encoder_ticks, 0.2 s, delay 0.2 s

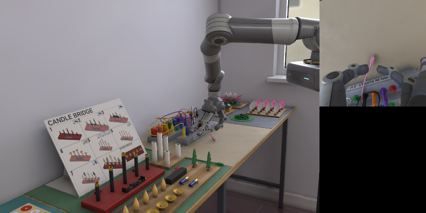R joints 4 82 -56 107 -70 -66 60, 379 -372 56, 1 2 -100, 87 48 2, 19, tips 0 -22 158, 30 124 157, 0 20 160, -30 123 158. Torso joints 917. Base. Camera 798 1182 570, -9 -97 -23, -99 10 -4
2095,2976,1410,3264,1248,1293,2733,19,0,-22,158,30,124,157,0,20,160,-30,123,158,917,0,0,2048

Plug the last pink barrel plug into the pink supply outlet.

2106,3011,1431,3244,1287,1304,2709,19,0,-23,158,30,124,157,0,20,160,-30,126,156,919,0,0,2048
